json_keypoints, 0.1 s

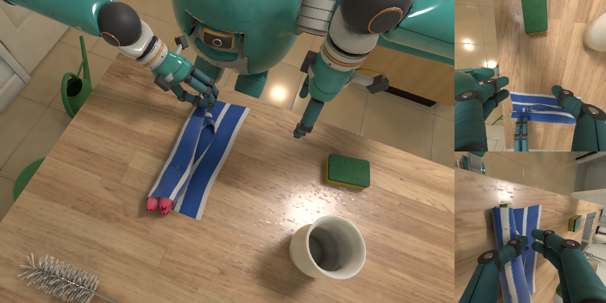R 358 76 58, -12 68 -73, -11 72 69, 5, tips 0 -12 146, 12 10 147, -12 10 146. L 363 276 172, 1 1 -100, 100 6 1, 69, tips 0 44 145, 12 -42 147, -12 -43 146. Base. Camera 688 223 614, -39 -9 -92, -40 91 8
{"right": {"points": [371.7, -5.4, 145.6, 359.1, 66.9, 49.9, 356.3, 84.5, 66.7], "thumb": [0.0, -11.8, 145.7], "index": [11.5, 9.8, 146.6], "middle": [-11.5, 9.8, 146.4]}, "left": {"points": [361.9, 275.7, 292.5, 407.2, 279.3, 172.8, 318.0, 273.6, 172.2], "thumb": [0.0, 43.9, 145.5], "index": [11.5, -42.5, 146.8], "middle": [-11.5, -42.8, 146.3]}, "base": [0.0, 0.0, 0.000]}

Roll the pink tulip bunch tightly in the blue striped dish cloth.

{"right": {"points": [371.4, -1.7, 131.2, 358.7, 71.0, 35.7, 355.6, 88.8, 52.9], "thumb": [0.0, -11.9, 145.8], "index": [11.5, 10.2, 146.7], "middle": [-11.5, 9.6, 146.4]}, "left": {"points": [362.2, 276.0, 292.2, 407.7, 279.6, 172.5, 318.0, 273.9, 171.9], "thumb": [0.0, 44.5, 145.4], "index": [11.5, -42.8, 146.8], "middle": [-11.5, -43.2, 146.3]}, "base": [-0.1, 0.0, 0.000]}
